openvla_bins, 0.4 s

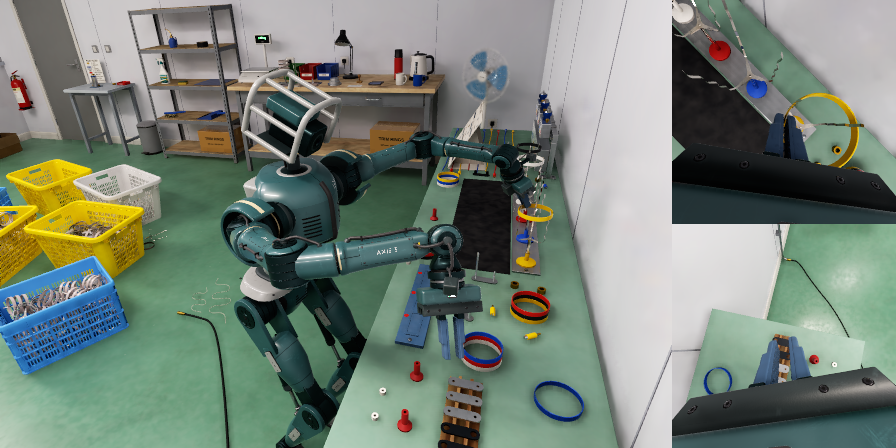R 219 239 826, 7 100 -3, -100 7 -6, 15. L 634 -70 1475, 52 67 53, 25 48 -84, 4. Base. Camera 887, -6 -88 -47

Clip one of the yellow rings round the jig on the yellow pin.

128 128 128 128 128 128 35 128 128 128 128 128 128 35 128 128 128
